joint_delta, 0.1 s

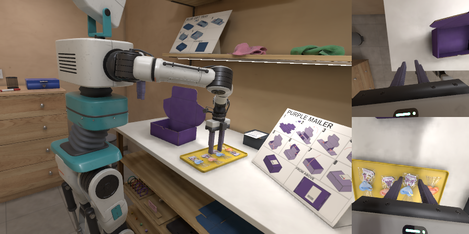R joints 83 49 -108 81 89 -66 -46, 505 -329 16, 0 0 -100, 98 -19 0, 54. L joints 103 50 -100 103 98 -88 52, 460 240 210, 0 0 -100, 0 -100 0, 30. Torso joints 405. Base. Camera -373 -859 459, 71 66 -26, 69 -72 5

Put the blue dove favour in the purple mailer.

R500500500500500500500491 B500500500
